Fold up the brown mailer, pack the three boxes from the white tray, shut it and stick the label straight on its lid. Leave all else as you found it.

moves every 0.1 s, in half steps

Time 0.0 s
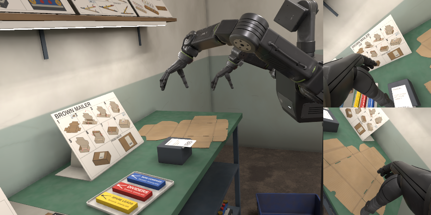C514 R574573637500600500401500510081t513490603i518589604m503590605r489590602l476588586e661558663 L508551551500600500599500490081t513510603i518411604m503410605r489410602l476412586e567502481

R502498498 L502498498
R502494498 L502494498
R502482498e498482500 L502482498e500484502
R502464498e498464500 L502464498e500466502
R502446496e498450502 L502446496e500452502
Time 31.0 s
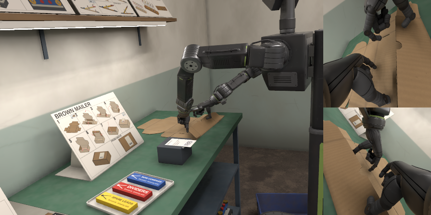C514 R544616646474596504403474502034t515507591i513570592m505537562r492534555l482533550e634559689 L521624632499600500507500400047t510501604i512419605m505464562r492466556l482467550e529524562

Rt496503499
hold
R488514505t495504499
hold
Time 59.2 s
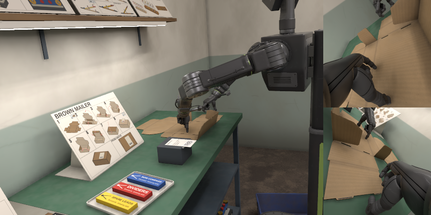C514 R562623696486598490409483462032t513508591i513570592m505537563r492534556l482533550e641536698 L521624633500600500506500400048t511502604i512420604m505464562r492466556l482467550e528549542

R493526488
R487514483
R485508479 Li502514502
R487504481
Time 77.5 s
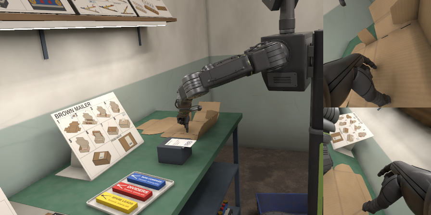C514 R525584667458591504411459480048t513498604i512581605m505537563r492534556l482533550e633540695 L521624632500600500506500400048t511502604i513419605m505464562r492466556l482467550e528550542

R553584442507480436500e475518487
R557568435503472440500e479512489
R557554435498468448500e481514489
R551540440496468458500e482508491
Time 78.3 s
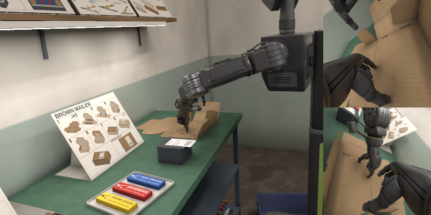C514 R541598651499600501410499457048t513498604i512581605m505537563r492534556l482533550e628544692 L521624632500600500506500400048t511502604i512419605m505464562r492466556l482467550e528550542

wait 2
R498502502
hold
R498506500 L502532494t505492503i502501502
R496520498 L502520494t505493503
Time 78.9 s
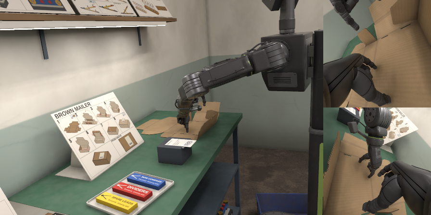C514 R541598651500600500410500457048t513498604i512581605m505537563r492534556l482533550e628544692 L521624632500600500506500400047t511501604i512420606m505464562r492466556l482467550e528550542

R494540494 L502498494i502500501
R492566490 L502464494t506495501
R495586484 L504430494502498500500t505497501i501499500
R499594482 L506398490504494500500t502502500
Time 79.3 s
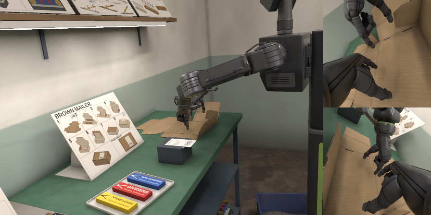C514 R539610649501600500410500457048t513498604i512581605m505537563r492534556l482533550e626548691 L521618632500600500507500400043t516496606i514418606m505464562r492466556l482467550e527548540

R501592482 L511396479504486500500t498507499i499498499
R501582488 L516416461504472500500t497507498i499499499
R500572494 L521440447504458498500i499499499
R502556498e491522486 L525460433506448496500t498503499
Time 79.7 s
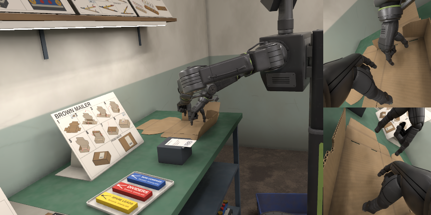C514 R539623648501600500410500457048t513498604i512581605m505537563r492534556l482533550e625556687 L523605625500600502523502403050t513503605i513417605m505464562r492466556l482467550e526542531

R502544498 L528472423508442496500
R502528500 L530478417510440498500e516510419
R504530500 L532484413512440501500
Ri501501500 L536490408512446503500
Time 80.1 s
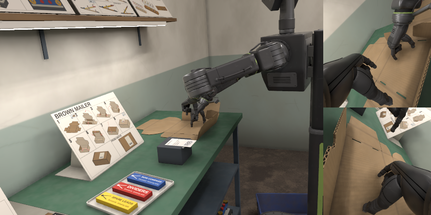C514 R539624647499600500410499457049t512497604i511580605m505537563r492534556l482533550e624556686 L529601612499600508554507416052t513504604i513417605m505464562r492466556l482467550e528544517

L539502406514454507500
Ri502501500 L536520408517462515500
L528538419521468521500
Ri502502500 L513556441523474525500
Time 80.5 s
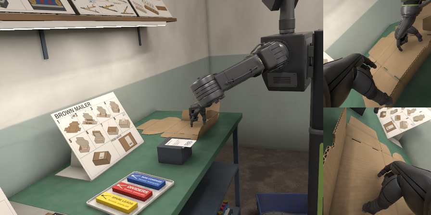C514 R539624647499600500410499457049t512497604i512580604m505537563r492534556l482533550e623556686 L534604598488598517569521431052t513504604i513417605m505464562r492466556l482467550e534548504

Rt501502500 L500566464521482523500
L487568487517490519500
Ri502502500 L480558501509494512500e510530506
L480544509
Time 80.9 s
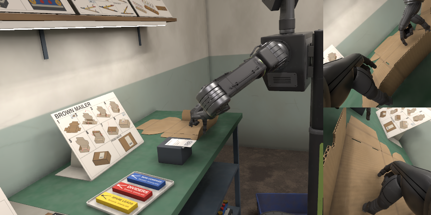C514 R539624647500600500410500457049t512497603i512581604m505537563r492534556l482533550e624556686 L532613595477594525571534438052t513504604i513417605m505464562r492466556l482467550e538555500

Rt501502501i502502500 L482530509502498502500
hold
Rt501503501
hold
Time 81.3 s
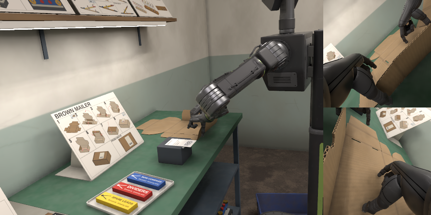C514 R539624647500600500410500457049t513497604i512580604m505537563r492534556l482533550e623556686 L530616596476594525571534439052t513504604i513417605m505464562r492466556l482467550e538557502

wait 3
L496502502
Rt502504501i503503501
hold
L498502502
Rt501504500
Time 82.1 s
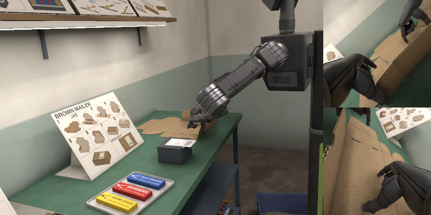C514 R539624648499600500410499457049t513497604i513580606m505537563r492534556l482533550e624556686 L530616596476594525571534439052t513504604i513417605m505464562r492466556l482467550e538557502

Ri502504499 L498502502
Rt501504500
L492500506498500496500
Ri502503499 L477498513492500490500
L465496518491502484500
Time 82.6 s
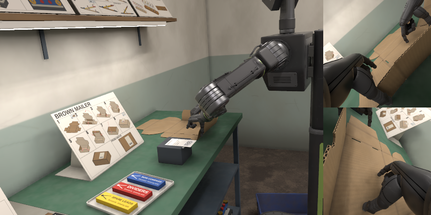C514 R539624648500600500410500457049t513498604i513581604m505537563r492534556l482533550e624556686 L528616597479595523572531438052t513504604i513417605m505464562r492466556l482467550e538556503

L459496522495502486500
L457496520500502490500
L459496524504500494500
Rt500503500i501502500 L461498528504500494500
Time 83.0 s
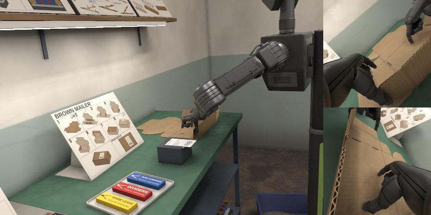C514 R539624648500600500410500457049t513498604i513582604m505537563r492534556l482533550e623556686 L522616600485596523573527437053t513505604i513417605m505464562r492466556l482467550e536554505

Rt500504500 L460502538505502488500
L464502550501502484500e478490543
Rt500505500 L469502563497502478500t500498500
Ri502501501 L480498573493502478500
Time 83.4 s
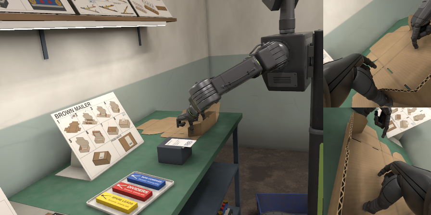C514 R539624648500600500410500457049t513498604i512582604m505537563r492534556l482533550e623556686 L517616608494597523575520436054t512506604i513417605m505464562r492466556l482467550e533553511

Rt500506501 L496498578489502475500t500497501
L512498577487502477500t500496501
L529498569483502479500
Rt499508501 L543500560481502483500e486490579
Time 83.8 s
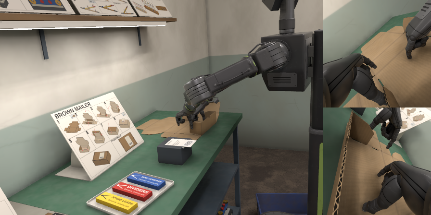C514 R539624647499600500410499457049t513498604i512581605m505537563r492534556l482533550e624556686 L520615620507599516576505435051t511504604i513417605m505464562r492466556l482467550e529552524

L556502547481502487500t502498500e490492574
L562504533480502493500
Rt499509501 L563504519482500499500t503500500
Rt500510501 L556504509486500501500
